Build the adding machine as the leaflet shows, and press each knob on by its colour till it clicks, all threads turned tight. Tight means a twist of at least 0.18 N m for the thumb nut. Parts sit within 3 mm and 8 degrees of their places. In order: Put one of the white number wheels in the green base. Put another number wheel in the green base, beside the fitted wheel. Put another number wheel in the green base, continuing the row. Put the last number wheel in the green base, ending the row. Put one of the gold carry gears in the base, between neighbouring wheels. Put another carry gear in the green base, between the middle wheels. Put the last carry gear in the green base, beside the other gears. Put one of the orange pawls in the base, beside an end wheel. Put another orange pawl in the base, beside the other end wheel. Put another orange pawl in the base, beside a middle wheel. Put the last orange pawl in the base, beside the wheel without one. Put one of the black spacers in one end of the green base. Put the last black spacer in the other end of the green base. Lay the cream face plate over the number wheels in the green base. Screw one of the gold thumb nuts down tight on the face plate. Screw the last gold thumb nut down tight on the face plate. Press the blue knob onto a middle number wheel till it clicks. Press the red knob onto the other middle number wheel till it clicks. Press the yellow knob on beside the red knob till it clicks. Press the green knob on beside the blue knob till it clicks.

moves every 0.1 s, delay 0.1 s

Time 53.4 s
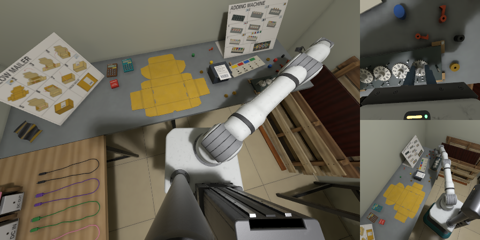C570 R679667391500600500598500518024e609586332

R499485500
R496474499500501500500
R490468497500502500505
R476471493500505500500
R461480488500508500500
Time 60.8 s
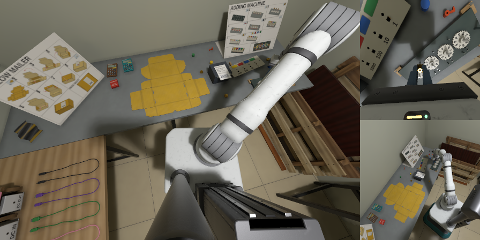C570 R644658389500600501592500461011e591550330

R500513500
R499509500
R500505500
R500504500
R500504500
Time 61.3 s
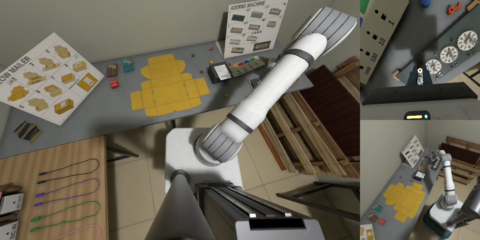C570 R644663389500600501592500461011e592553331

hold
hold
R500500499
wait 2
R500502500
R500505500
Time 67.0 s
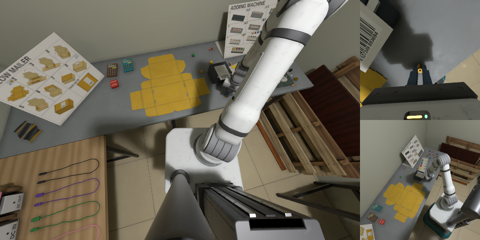C570 R576669359499600500589501454011e559526323

R509464504
R522465509500499500500
R536473514
R546484519
R549493520
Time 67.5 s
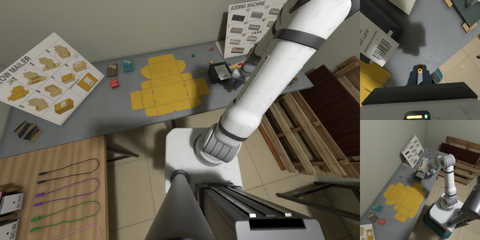C570 R585653363499600500589501455011e559520313

R550498520500499499500
R550499520
R550500520
R550500520500499500500
R550500521
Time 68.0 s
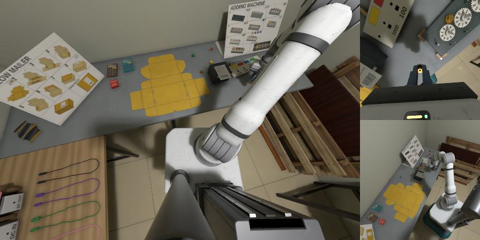C570 R612651374499600500590500455011e572528319

R550500521
R550501520501499499500
R549501520
R547502519
R544503518
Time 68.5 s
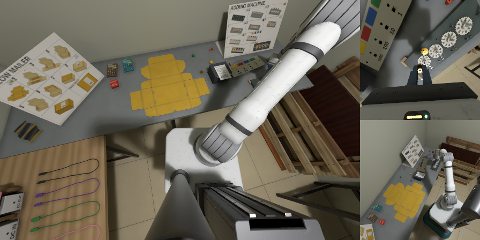C570 R639651385499600500590501457011e587543326

R536506515
R528509511500499500500
R516510507
R506509503
R501505501
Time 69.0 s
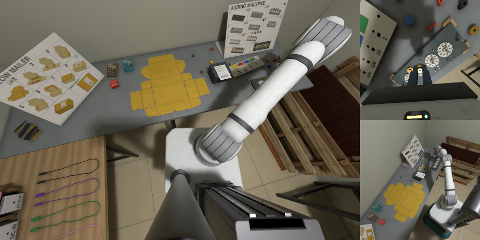C570 R657655392499600499591501458011e597560331

hold
hold
hold
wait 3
R501505500
R501511500500500499500
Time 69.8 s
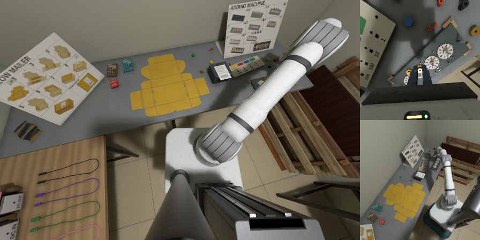C570 R657657393499600500591500458011e598561332

R501513500
R499512500
R500509500
R500505500
R500503500
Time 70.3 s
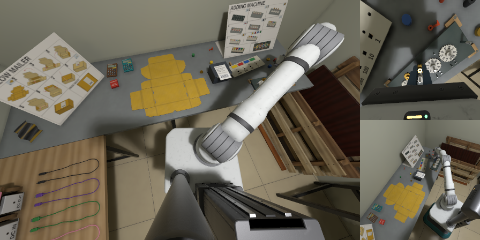C570 R658663393500600500591500458011e598564333

R500503499
R500503500
R500501500
hold
hold
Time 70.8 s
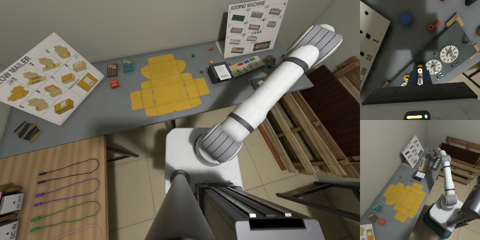C570 R658664393500600500591500458011e599564333

R500502500
R500504500
R500505500
R500504499500500500510
R500503499
hold
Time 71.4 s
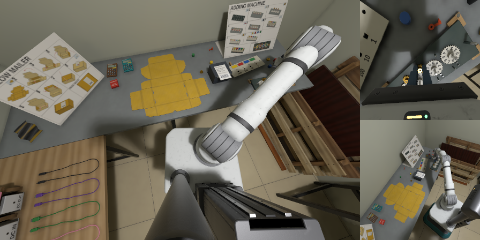C570 R658666393500600500591500458012e599565333

R500500500
hold
hold
R500493500
R500484500
R499471500
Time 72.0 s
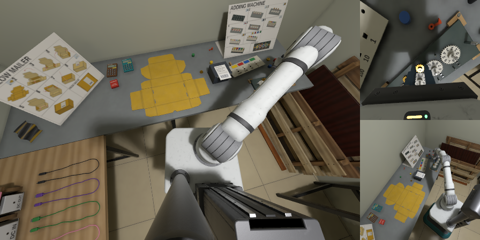C570 R657666392500600500591500458021e599565333

R495461500
R485457502500502500500
R472459503500503500508
R460470505500504500500
R452481506500505500500
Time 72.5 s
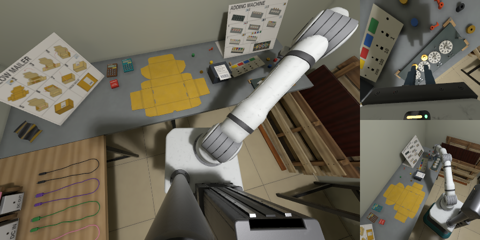C570 R649644394501600500589500455024e589548329

R448491507500505501500
R446497507500505501500
R446500507500506500500
R446500508500506500500
R446500508500505501500
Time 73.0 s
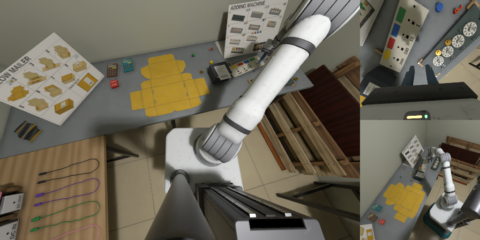C570 R623641397501600500585500447029e576538329

R447500507500505501500
R447500507499506500500
R446500507499506500500
R446500508500505500500
R447500507500505501500
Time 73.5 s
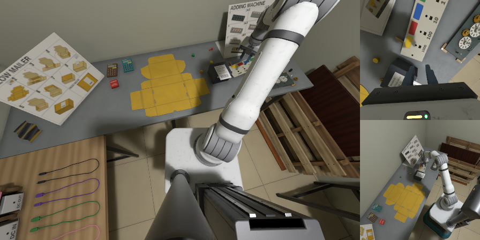C570 R593641401501600500579499438029e562532330

R447499507500505501500
R447500507500505500500
R446500508500506500500
R447501508500506501500
R448507508501505501500
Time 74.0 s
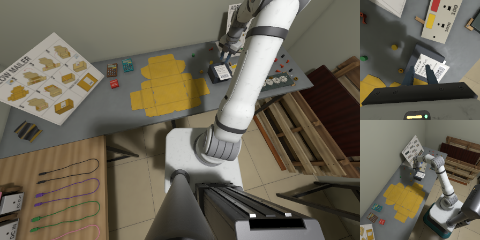C570 R564641406501600500572499430029e548529331

R451515507501505500500
R459525506500504500500
R470534504500503500500
R482535503
R491530501
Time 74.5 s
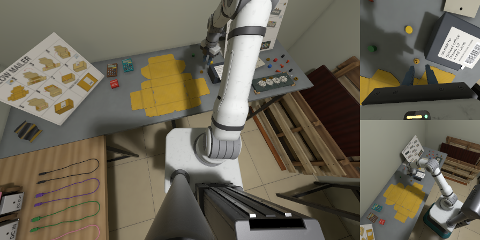C570 R540652409501600500566500425029e537533337

R498521500500500501500
R500513500
R500505500
hold
hold
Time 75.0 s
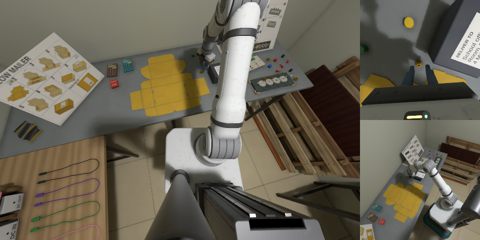C570 R538662409500600500566500424029e536538342

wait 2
R499504500500500500493
R498509501
R498511502
R499511501
R500510500
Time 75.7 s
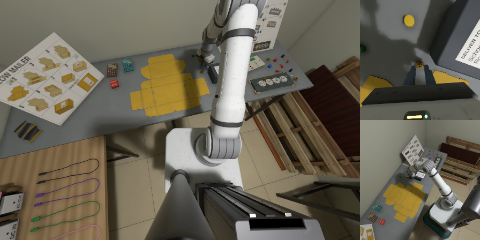C570 R537666410500600500566500424022e536541344

R500509500
R500507501
R500505500
R500503500
hold
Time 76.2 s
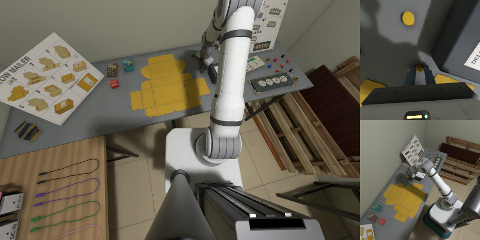C570 R537670410500600500566500424022e536543346

hold
R500500499500500500478
hold
hold
hold
hold
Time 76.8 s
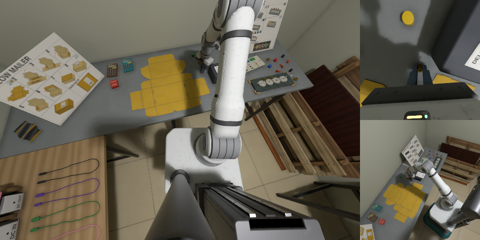C570 R537670410500600500566500424012e536543346

hold
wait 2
R500494500
R500486500
R501473500
R504462499
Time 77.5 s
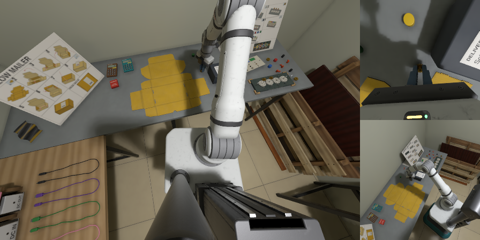C570 R537666410500600500566500424011e536541345

R513457498500499500500
R523457497500498500500
R536466496499497500500
R545477495499497500500
R550489495500496500500
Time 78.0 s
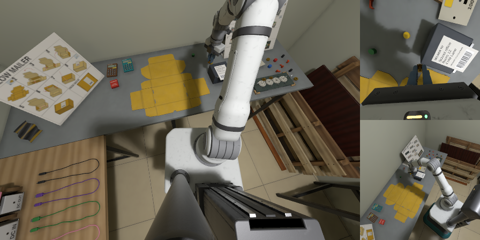C570 R550646409500600500568500427011e541531335

R552495494500495500500
R553499494500496500500
R553500494500496499500
R552500494500496499500
R552500494500496500500
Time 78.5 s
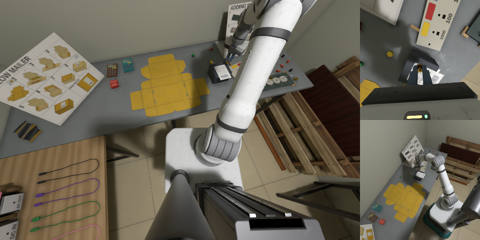C570 R578644405500600500574500432011e554531332

R553500494500495500500
R553500494500495499500
R552500494500496499500
R552500495500496500500
R553499495500496500500
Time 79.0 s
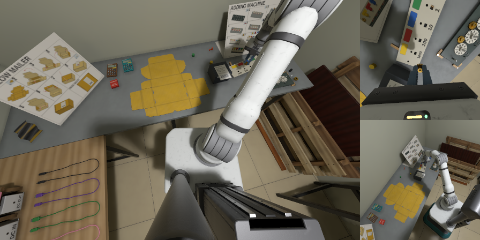C570 R607644402500600500579500439011e568536332

R553500494500496500500
R552500494501496499500
R553500494501495499500
R553499494500495500500
R553500494500496500500
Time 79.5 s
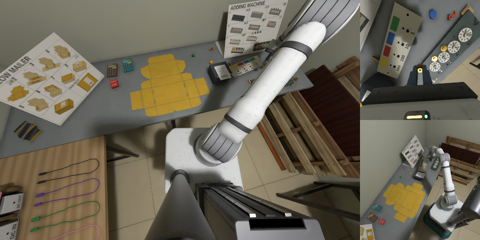C570 R639643399499600500585501447011e586548332

R552502495500496499500
R551504495500496499500
R548510495500496500500
R543517495500497500500
R530522497500498499500
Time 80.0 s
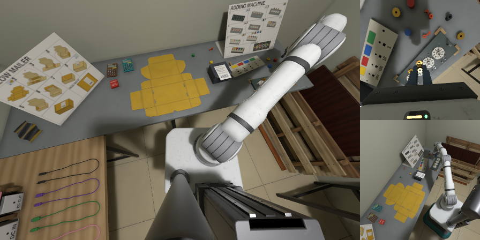C570 R666648396499600500588501453011e601567333

R517523498501498499500
R507518500
R502511500500500500500
R500506500
hold
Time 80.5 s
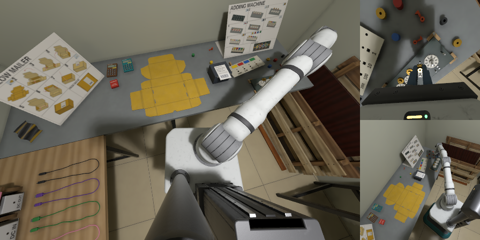C570 R670657395500600500589500454011e604575333

hold
hold
R500499500
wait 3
R500506500
R500512501
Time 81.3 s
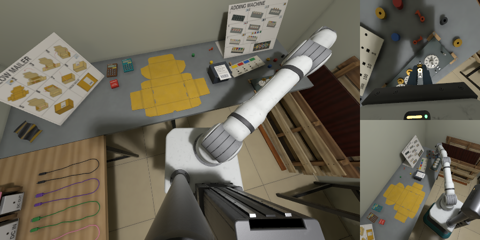C570 R670657395500600500589500454011e604575333

R501514501
R500512500
R500508499
R500505500
R500504500
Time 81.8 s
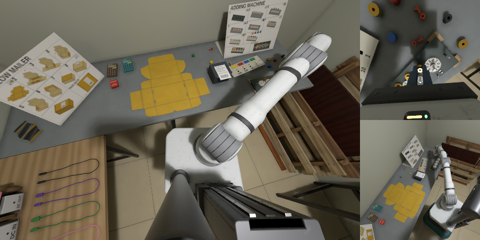C570 R670663396500600500589500454011e605578334

R500504500
hold
hold
R500500500
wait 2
R500502500
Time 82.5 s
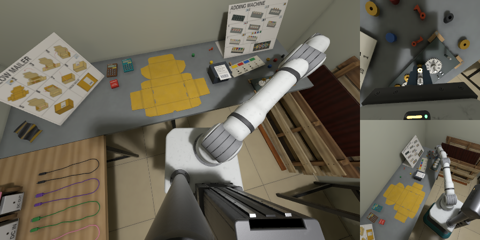C570 R670664396500600500589500454011e605579334

R500505500
R500505500
R500504499500500500510
R500502499500500500509
hold
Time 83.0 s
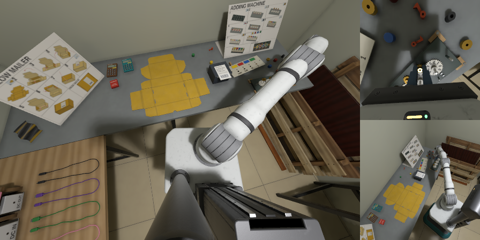C570 R671666396500600500589500454012e605580334

hold
hold
hold
R500493500
R500485500
R499473500
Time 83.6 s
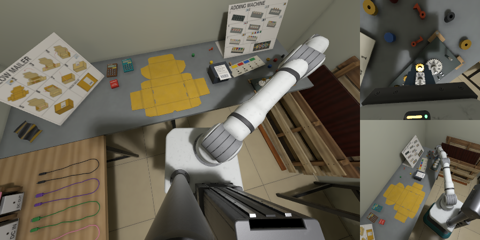C570 R671664395500600500589500454020e605580334

R496463499
R485458496500501500500
R473461492500502500500
R461470490500503500500
R453482488500504500500
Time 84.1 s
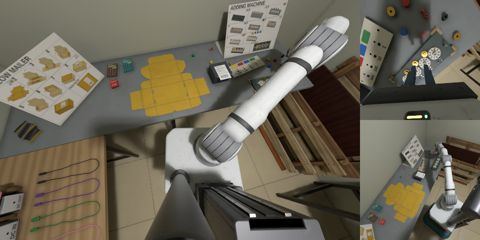C570 R660644393500600500588500452020e597557330

R450491487500505500500
R449496486499505500500
R448499486499504501500
R448500487500504501500
R449500487500504500500
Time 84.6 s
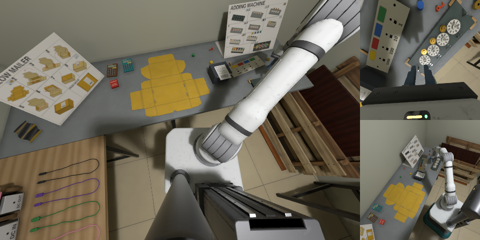C570 R635642386500600500584500445020e583539324

R449500487500504500500
R448500487499505501500
R448500486499505501500
R449500486500504501500
R449500487500504500500
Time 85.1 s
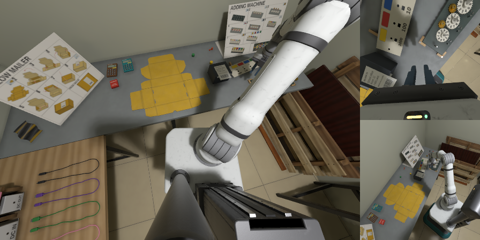C570 R606642379501600500579500438020e568526318

R449500487500504500500
R449500487500504501500
R449499486500504501500
R449499486499504500500
R449500487499505500500
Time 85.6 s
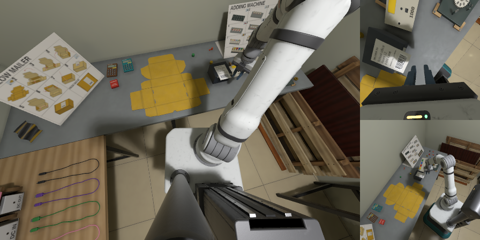C570 R575642371501600500573499432020e551516310

R449500487500505501500
R449500487500504501500
R449500487500504501500
R451500488500504501500
R455500489500504500500
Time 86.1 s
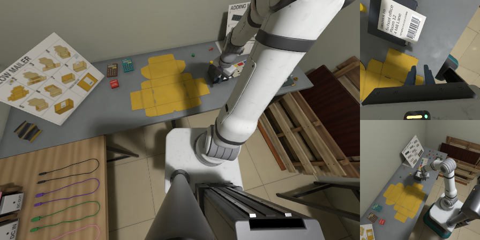C570 R550642365500600500568500426020e542513305

R463499491500503500500
R471500493500502501500
R480500495
R487500497500501501500
hold
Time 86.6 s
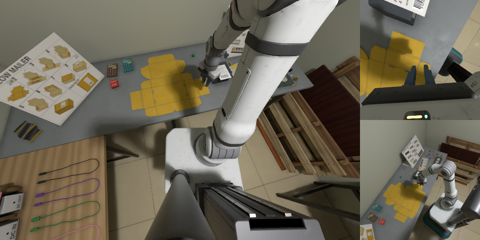C570 R534642361500600501564500423020e534511301

hold
R500500500
hold
hold
B499500496
B499500490
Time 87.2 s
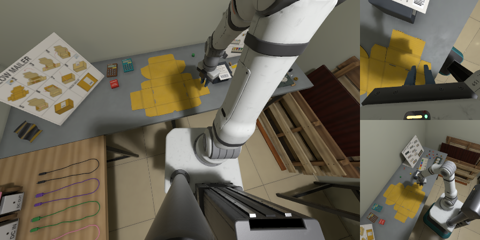C570 R533642360500600500564500423020e534511301

B498500480
B496500468
R501499500 B495500458
B494499449
R501500500 B493499440
